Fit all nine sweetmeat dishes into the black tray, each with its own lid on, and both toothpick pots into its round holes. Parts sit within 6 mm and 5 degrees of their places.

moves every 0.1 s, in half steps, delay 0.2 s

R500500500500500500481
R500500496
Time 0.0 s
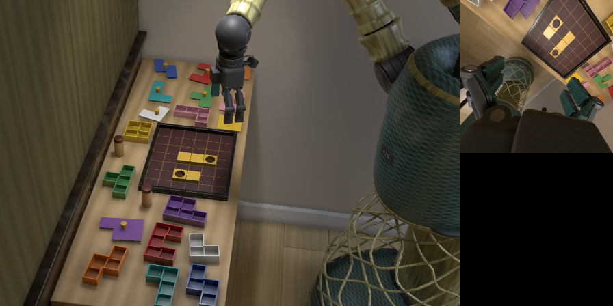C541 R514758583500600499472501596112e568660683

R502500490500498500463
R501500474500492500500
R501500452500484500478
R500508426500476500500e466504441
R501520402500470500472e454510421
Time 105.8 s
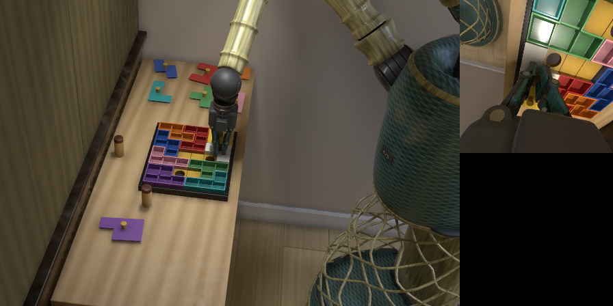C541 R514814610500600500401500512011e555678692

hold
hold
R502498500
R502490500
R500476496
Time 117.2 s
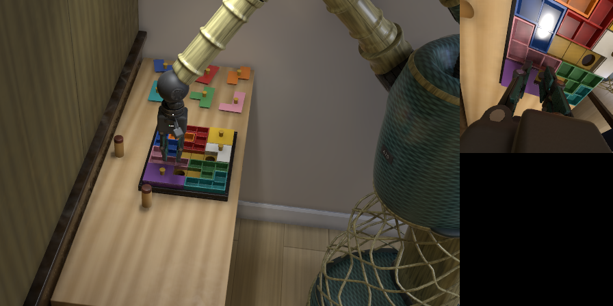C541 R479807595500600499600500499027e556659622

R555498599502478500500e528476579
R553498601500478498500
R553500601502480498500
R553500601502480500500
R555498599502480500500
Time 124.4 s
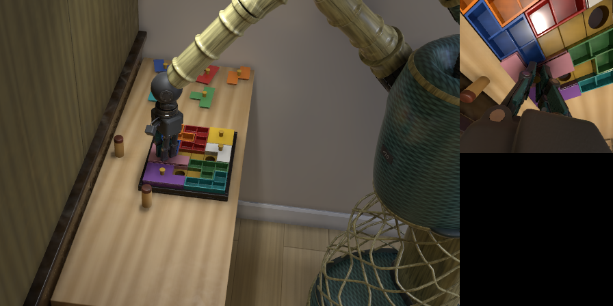C541 R473812599500600500562500422011e555665604

R500508498
hold
R500502500
hold
hold
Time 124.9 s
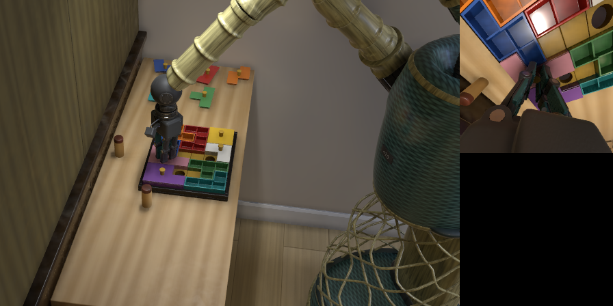C541 R473814599500600500562500422011e554666604

R500500500
hold
hold
hold
R500500500500500500515
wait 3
R500498498
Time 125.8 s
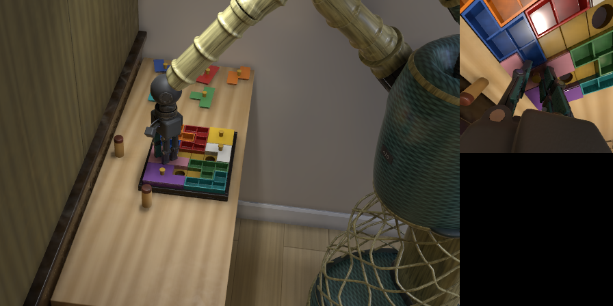C541 R473814599500600500562500422027e554666604

R500494498
R502484500
R502468504
R500462512
R497470532500498500500
R495484556
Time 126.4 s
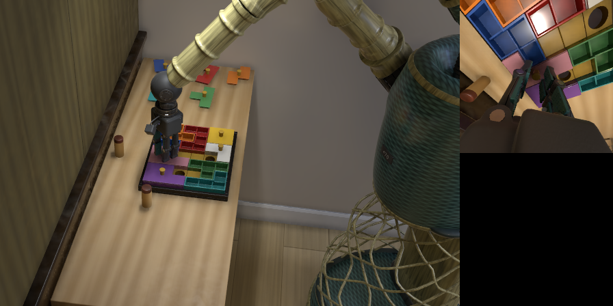C541 R473811599500600500562500422027e556664604

R492494584500496500500
R491498602500494500500e486492576
R491500610500494500500
R491500616500494500500
R491500616500492500500
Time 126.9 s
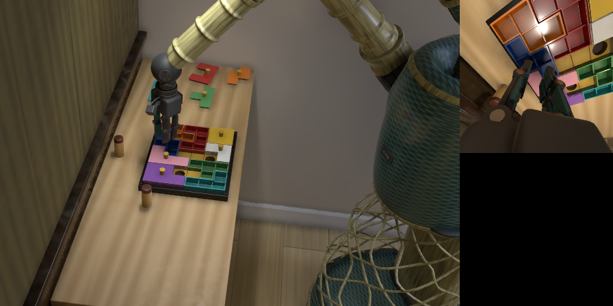C541 R472806617500600500565500424027e556661617

R491498616502492500500e492502582
R491498616502494500500
R491498614500494500500
R491498614500494500500
R491498614502494500500
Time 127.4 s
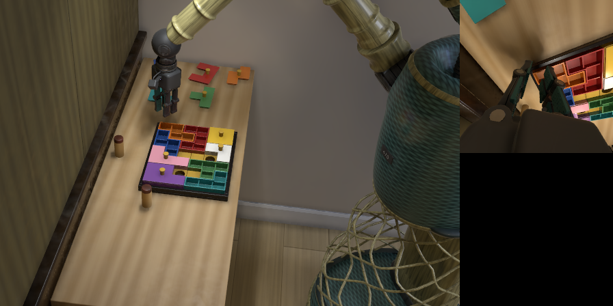C541 R470807649500600500570500428027e553661640

R491498614502494500500e498514578
R491498616502494500500
R491500616500494502500
R491500614500492502500
R491498614502492500500e502524574
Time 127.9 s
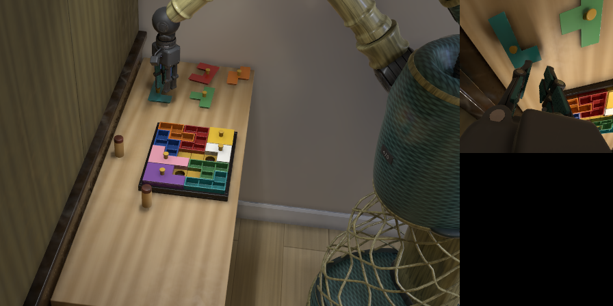C541 R468806681500600500574499433027e553665661

R491500614502494500500
R491508612500494500500
R493514604500494500500
R492522588502496502500
R496524566502496502500e495534544
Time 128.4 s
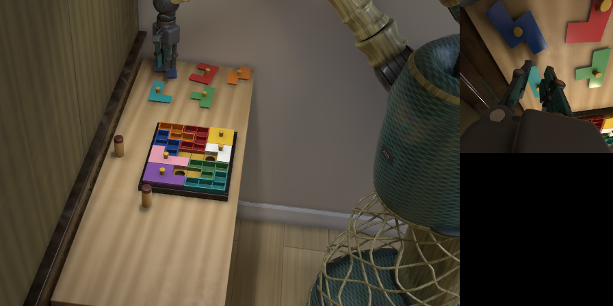C541 R466807713501600499578499438027e554672682

R497518538e497524530
R498512516e496514512
R500504504
R502500498
hold
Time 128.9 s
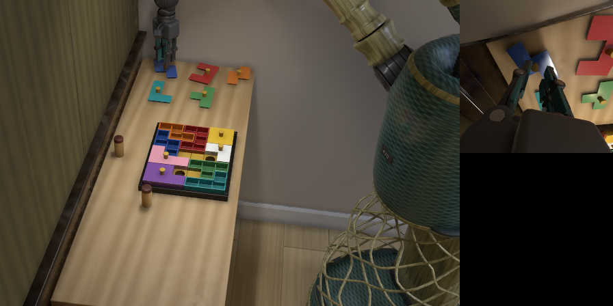C541 R465813729500600499580500440027e553680692

hold
hold
hold
R500506500
R498516502
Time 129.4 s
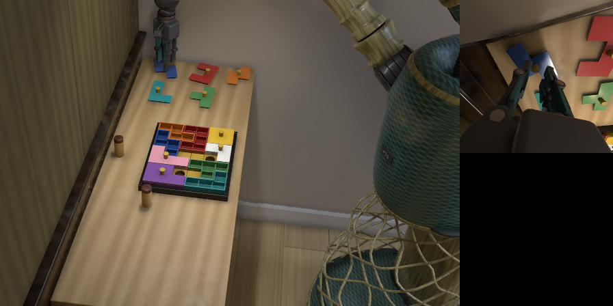C541 R465813729500600500580500440027e553680692

R498528504500498500500
R498530504
R500524500
R500516498
R500508498
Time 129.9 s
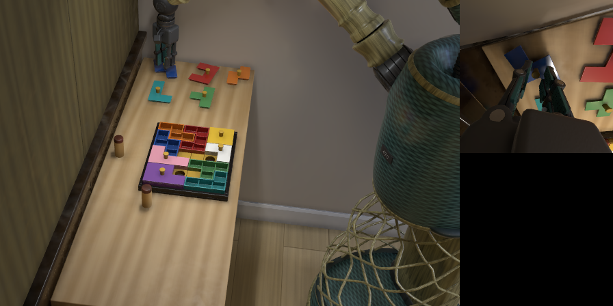C541 R465819730500600500581500441027e551684693

hold
hold
R502498498500500500473
hold
hold
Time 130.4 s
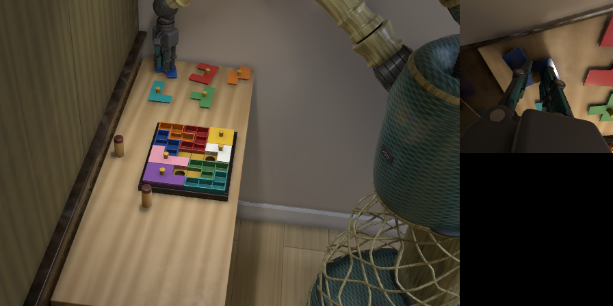C541 R465822730500600500581500441027e550685694

hold
hold
hold
R500490498
R502482496
R504464486500502500500
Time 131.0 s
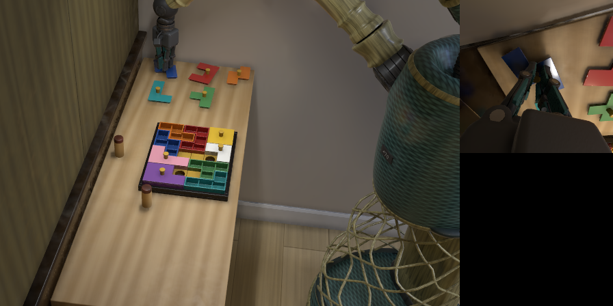C541 R465822730500600500581500441011e550685694

R505450470
R506446440502504500500e515454462
R510452414502506500500
R511468392500506500500
R511484380500508498500
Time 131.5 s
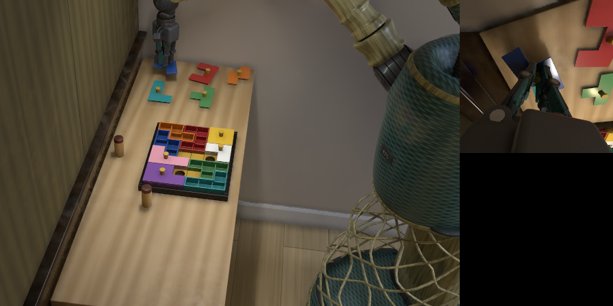C541 R465811721500600500579500439011e553677688

R511494378500508498500e496472426
R511500378498508500500
R513500380498508500500
R513498376500508500500
R513496376500508500500e500482422
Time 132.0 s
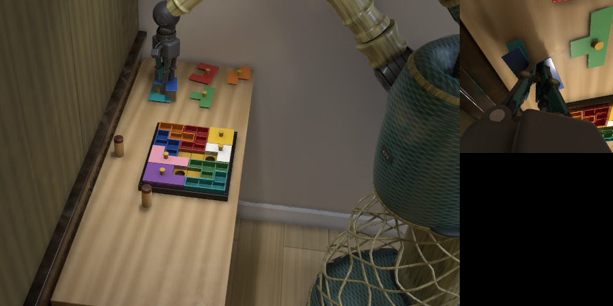C541 R468808688500600500574500433011e553667668

R513498376498508500500e502484426
R513498380498508500500e504488424
R511498378500508500500e504492420
R513498376500508498500
R513498378498508500500
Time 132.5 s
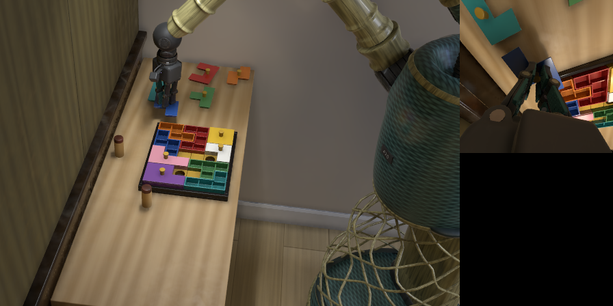C541 R470808654500600500569500427011e553662644

R511500386498506500500
R509502396500506500500e508502432
R508506418500506500500
R506510442
R503510470498502500500
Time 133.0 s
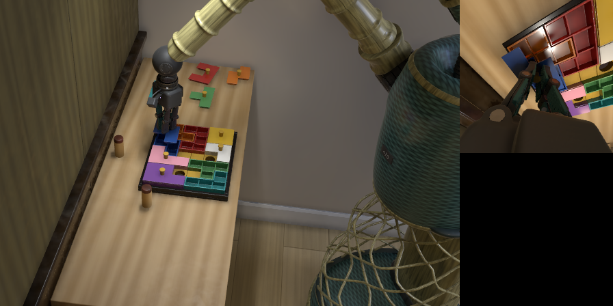C541 R472808626500600501564501423011e555661622

R500508488
R500506498
hold
hold
hold
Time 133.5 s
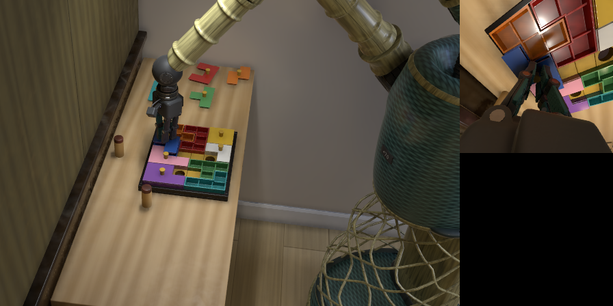C541 R473811617500600500563500422011e554663616

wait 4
R500502502
R502506502498498498500
R502508502
R500508502
R500508500
R502508500
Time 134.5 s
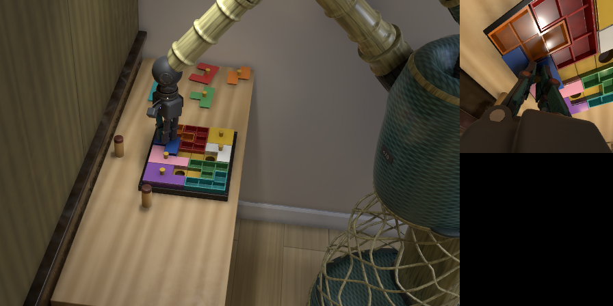C541 R473812618501600499563499422011e553664618

R500508500
R498506500
hold
hold
R500500500
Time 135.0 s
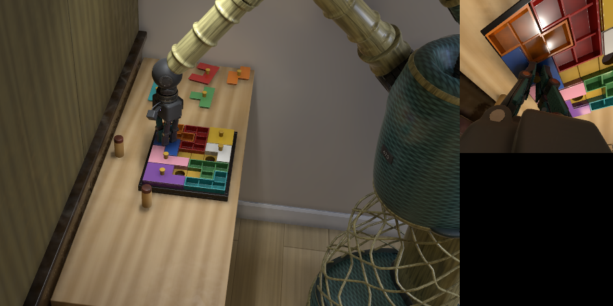C541 R473814618500600499563499423011e552665617

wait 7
R500500500500500500515
hold
hold
hold
hold
R500494498
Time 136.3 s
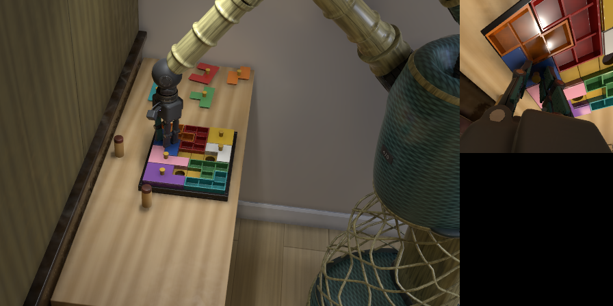C541 R473814618501600499563499423027e552665618

R500488500
R502472502
R506462508
R515470526
R525484547
R538494573
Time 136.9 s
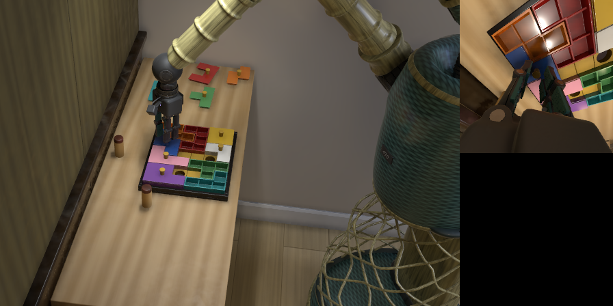C541 R473809619500600499563499423027e555662618

R548496593e520474562
R555498603e522474569
R557500607502502500500e524476569
R557500607
R555498609
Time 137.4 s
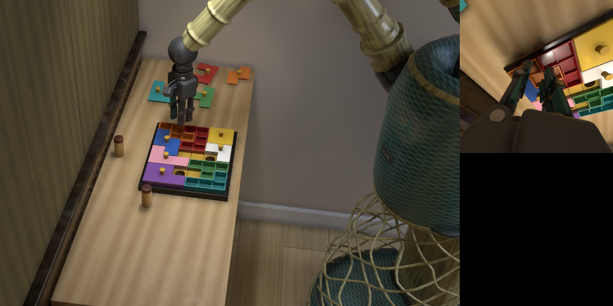C541 R484807639500600499563499423027e561655632

R557498609
R557500609
R557498607e532488573
R557498607
R557498609
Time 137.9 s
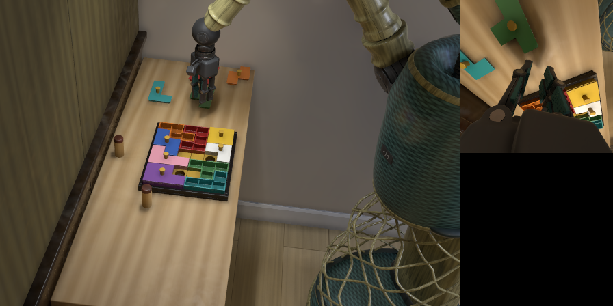C541 R501807669500600499563499422027e568650652

R555498609502502500500
R555498609
R557500609e536500569
R557506607e536504571
R553512603
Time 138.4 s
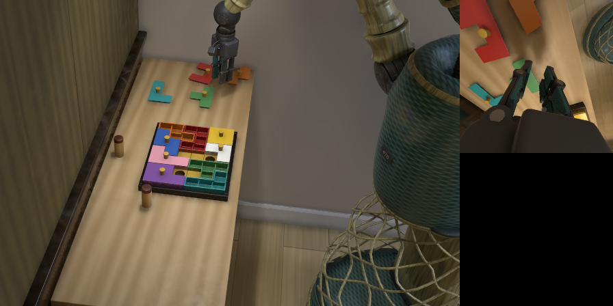C541 R517807698500600499562499422027e579648672

R544518589
R534522569
R521520541
R511516522
hold
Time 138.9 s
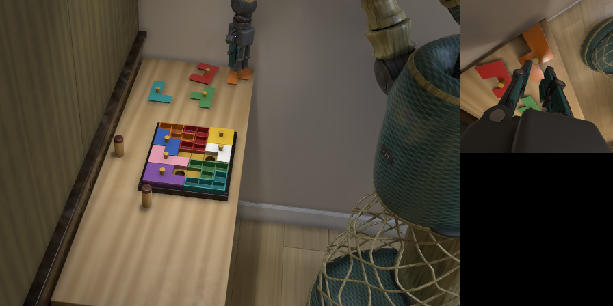C541 R530811723500600499562499422027e587651690

hold
R500498500
hold
hold
hold
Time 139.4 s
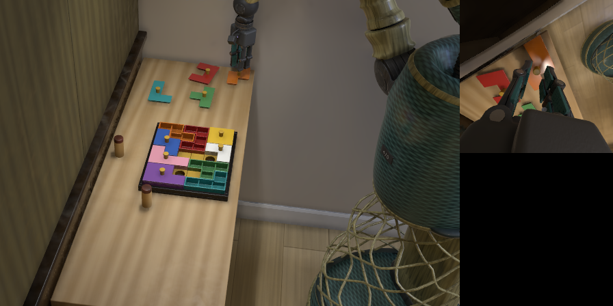C541 R532813726500600500562500422027e586652691

hold
hold
R500498496
hold
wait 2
R502508498
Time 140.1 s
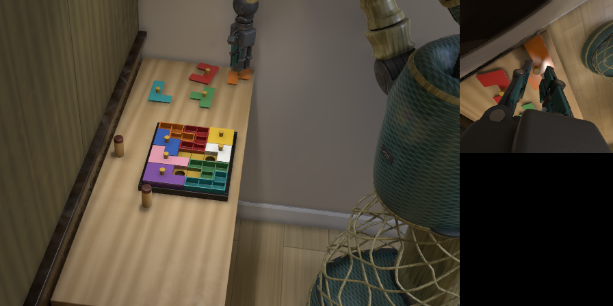C541 R532813725500600500562500422027e586652691

R500520496
R500528496
R500530496500500502500
R500526496e490514516
R500516498
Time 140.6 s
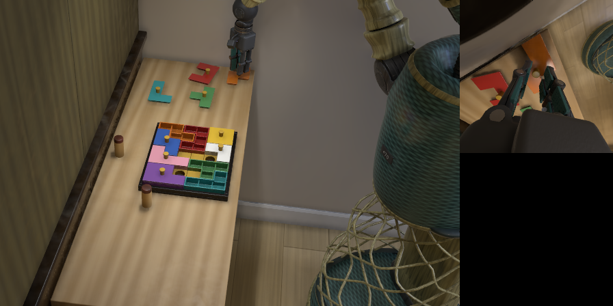C541 R532818725500600500562500422027e583654692

R500508500
hold
R502500498
R502500498500500500473
hold
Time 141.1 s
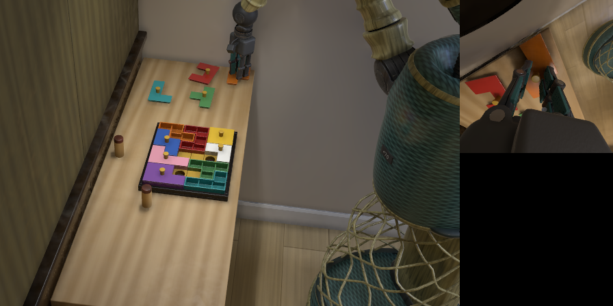C541 R532821724500600500562500422027e581657694

hold
hold
hold
hold
R500492500
R500482498
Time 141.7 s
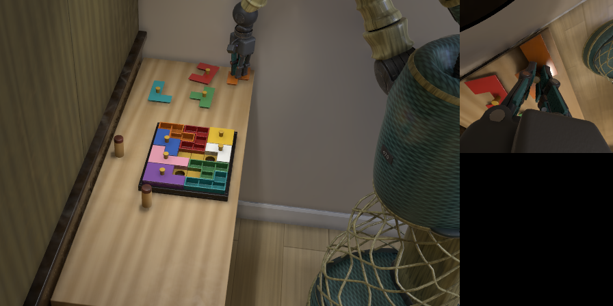C541 R532821724500600500562500422011e581657694

R498464492500496500500
R494450482500492500500
R481446460502482500500
R468452439500470500500e515474466
R456470419500462500500e503486472
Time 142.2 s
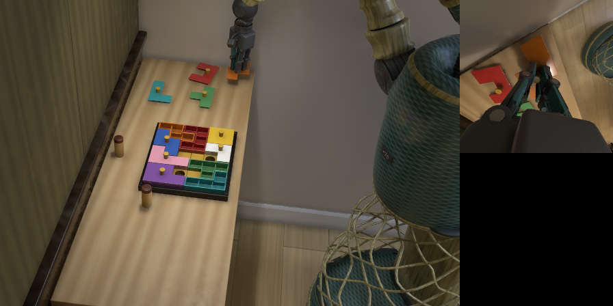C541 R530813722500600500566500425011e585652691

R450486407500456500500e487496474
R447496401500452500500e477502473
R445498399500452500500e475504477
R447498399498452500500
R447498399498452500500
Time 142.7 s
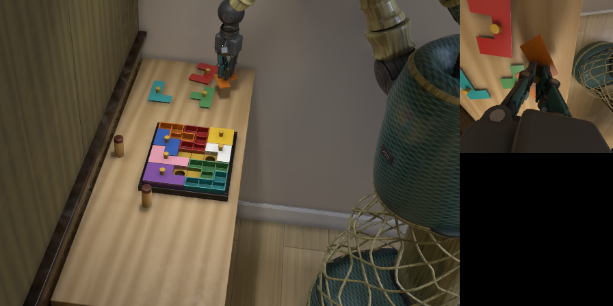C541 R517808698500600501590500456011e583649681

R447500399498452500500
R445500397500452500500
R447498399500452500500e467516479
R447498399498452500500
R447498399498452502500
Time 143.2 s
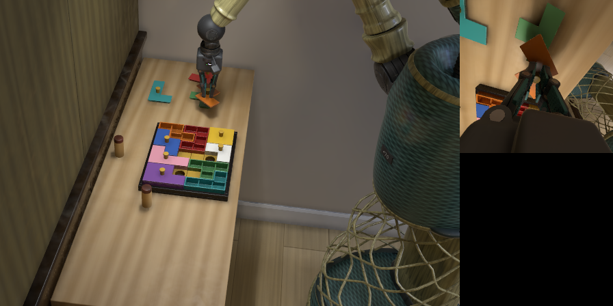C541 R503808674501600501600499496011e574651673

R447500399498452502500
R447500399498454500500e460526483
R450500405498454500500e458530485
R456506419498460500500e462528483
R464510435498470500500e466528485
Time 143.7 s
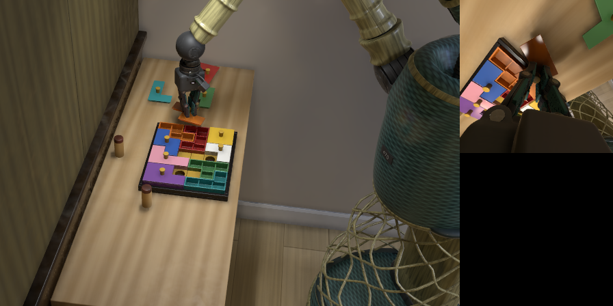C541 R487808644501600500590499545011e563657666

R479512459500480502500e476520491
R489510480500490502500e486512496
R498504492e494506500
R500500498e498502502
hold
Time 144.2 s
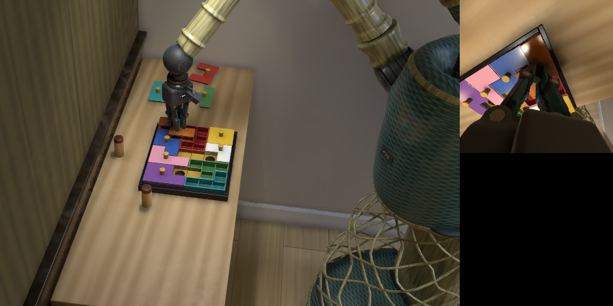C541 R479810631500600500578500562011e555663662

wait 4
R502500500
hold
hold
R500498500
hold
hold
R500502500500498500500
R500506500
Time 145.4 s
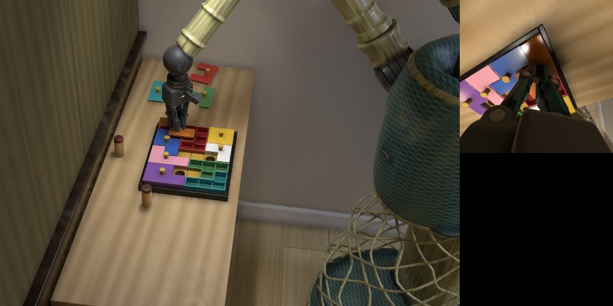C541 R479811631500600500578500562011e555663662

R500508500
R500506500
R502506500
R502506500
R500508500
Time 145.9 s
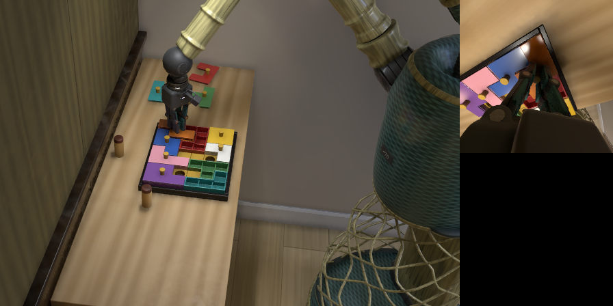C541 R479813632500600500578500563011e554664662

R500508500
hold
hold
R500500498500500500515
hold
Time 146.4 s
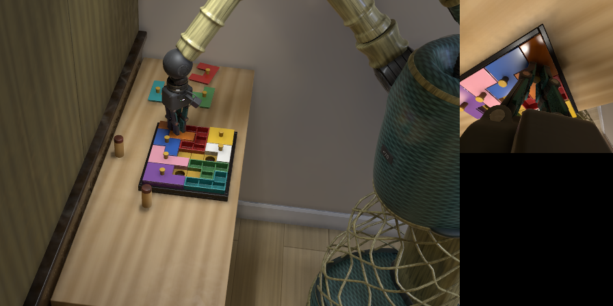C541 R479814632500600500578500563011e553665662

hold
hold
hold
R502494500
R502486500
R502472500
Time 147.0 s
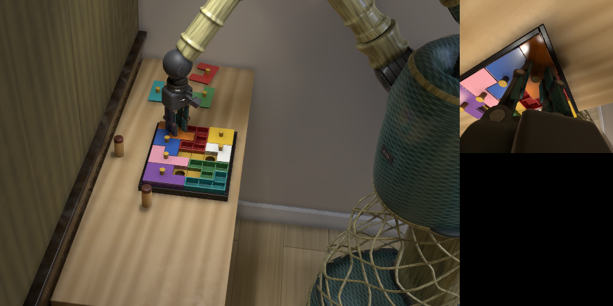C541 R479814632500600500578500563027e553665662

R502462504500502500500
R505468520500512500500
R509482540500524500500
R516492566500538500500
R522498591500552500500e527484527
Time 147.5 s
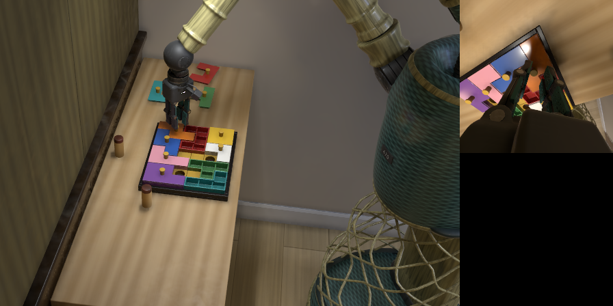C541 R480807634500600500580500560027e557661663

R527498609500560500500
R529500619500566500500
R527498619500568500500
R527498619502568500500e523490521
R529498619502568500500
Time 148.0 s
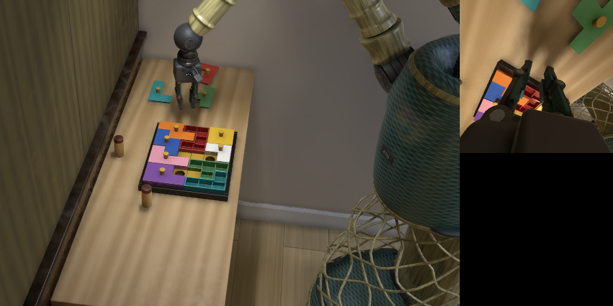C541 R486807659500600499599500514027e565657670

R529500621500568498500
R527500619500568498500
R527500619502568500500e508502518
R527504617502566500500e503506520
R527512613502564500500e495512520
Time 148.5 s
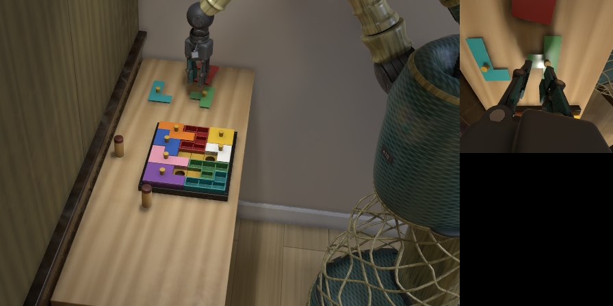C541 R495807692500600498587499451027e570655677

R525520599502556500500e489518520
R518524578502544500500e484520518
R511522548502528500500
R507516522502514500500
R502508508
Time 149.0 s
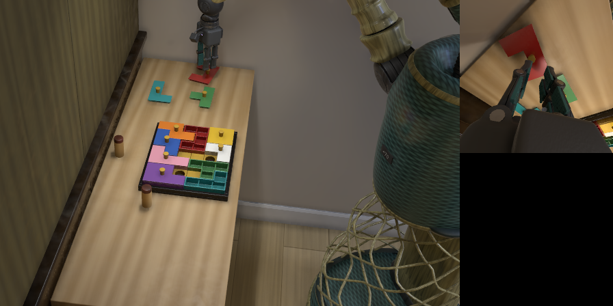C541 R502811721500600499548499412027e570659684

hold
hold
R500498498500500500500
hold
hold
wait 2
